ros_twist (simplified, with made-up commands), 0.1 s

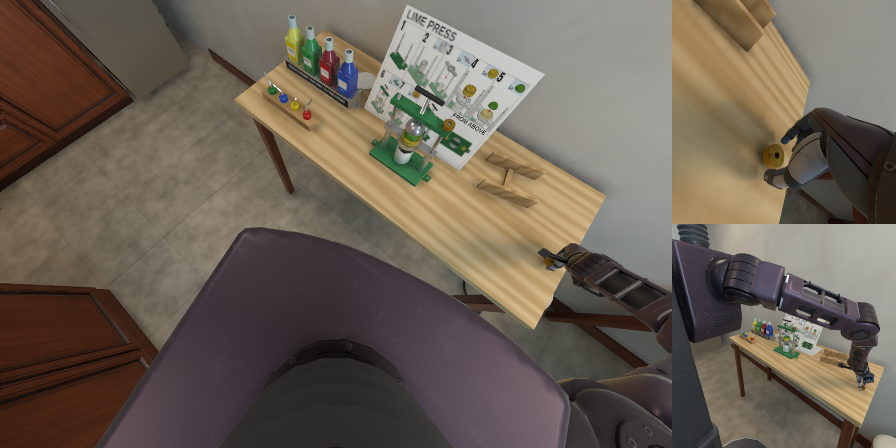R 479 -501 23, -7 -21 -98, 94 -33 0, 25, tips 13 13 105, 12 66 106, 6 37 62, -8 33 56, -17 32 50. Base. Camera 97 20 680, 28 15 -95, 45 -89 0

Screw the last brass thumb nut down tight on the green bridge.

twist: {linear: {x: 0.002, y: 0.000, z: -0.024}, angular: {x: 0.00, y: 0.00, z: 0.00}}
gripper: {position: 0.018}
thumb: {thumb_x: 0.000, thumb_y: -0.089, thumb_z: 0.020}
index: {index_x: -0.010, index_y: 0.084, index_z: 0.020}
middle: {middle_x: 0.000, middle_y: 0.000, middle_z: 0.000}
ring: {ring_x: 0.000, ring_y: 0.000, ring_z: 0.000}
little: {little_x: 0.000, little_y: 0.010, little_z: 0.010}
cmd_vel: {linear: {x: 0.000, y: 0.000}, angular: {z: 0.00}}
